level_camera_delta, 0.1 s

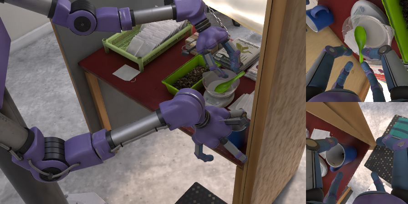R 152 886 711, 48 85 22, -75 53 -38, 141, tips 0 -80 179, 80 0 179, 0 80 179, -81 0 179. L 201 845 1016, 45 77 -45, -67 62 40, 41, tips 0 31 179, 31 0 179, 0 -30 178, -31 0 179. Camera 969, -7 69 72, 99 10 0

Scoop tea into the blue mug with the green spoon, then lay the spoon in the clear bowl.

R487475497500500500501t500500500i500500500m500500500r500500500 L496473504500500500528t500514500i514500500m500485500r486500500
